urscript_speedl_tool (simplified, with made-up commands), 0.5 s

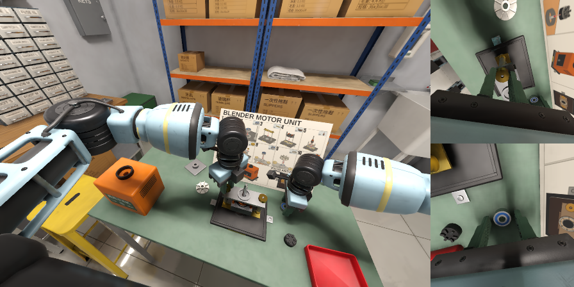R 264 524 262, 1 100 0, 30 0 95, 46. L 39 410 270, 0 100 0, 77 0 63, 24. Base. Head 12 40. Camera 1343, 0 64 77, 100 0 0

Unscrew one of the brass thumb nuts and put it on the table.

right: speedl(in_tool([0.000, 0.000, 0.000, 0.00, 0.00, 0.00]), a=5)
right: rq_move(149)
left: speedl(in_tool([0.000, 0.000, -0.001, 0.01, 0.01, -0.05]), a=5)
left: rq_move(223)
set_base([0.000, 0.000, 0.000])
set_head([0.00, 0.00])
